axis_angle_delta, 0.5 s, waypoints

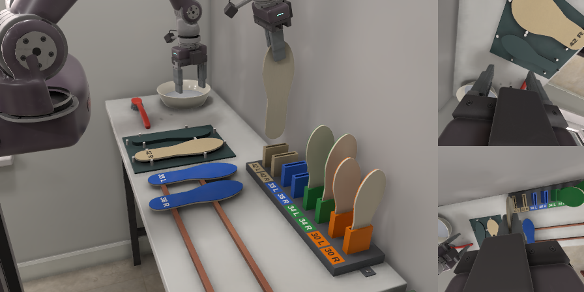R 593 -43 325, 26 4 -96, 0 -100 -4, 9. L 463 258 161, 1 1 -100, -96 -26 -1, 71. Base. Camera 118 -947 598, 30 84 -46, 94 -34 0

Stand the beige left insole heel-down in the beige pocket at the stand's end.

right position: 0.1 -0.1 -0.4; rotation: -0.98 -0.06 -0.21 2.1; gripper: 0.0
left position: 0.0 0.0 0.0; rotation: -0.51 0.63 0.58 0.2
base: 0.0 0.0 0.0
